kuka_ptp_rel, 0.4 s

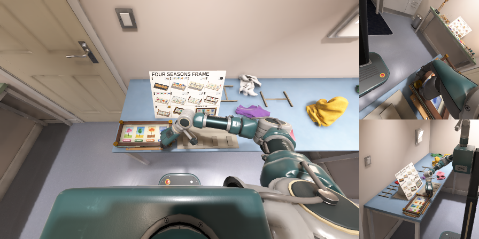R joints 46 33 -86 106 77 -56 -52, 311 52 832, 0 0 -100, -45 89 -1, 13, tips -3 35 120, 22 57 123, 11 70 127, -9 41 58, -21 40 52. Torso joints 794. Base. Head 0 62. Camera 116 -4 1496, 47 0 -88, 0 -100 0

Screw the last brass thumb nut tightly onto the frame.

PTP_REL {A1 -17.69, A2 2.86, A3 10.31, A4 11.47, A5 -43.56, A6 0.45, A7 55.44}
GRIP(0.0)
SET_thumb({thumb_x -7.4, thumb_y -4.8, thumb_z 3.0})
SET_index({index_x 0.1, index_y -1.2, index_z 1.5})
SET_middle({middle_x 0.5, middle_y -0.2, middle_z 1.1})
SET_ring({ring_x -1.1, ring_y 2.1, ring_z -0.8})
SET_base({forward -0.6, left 0.0, turn_left 0.07})
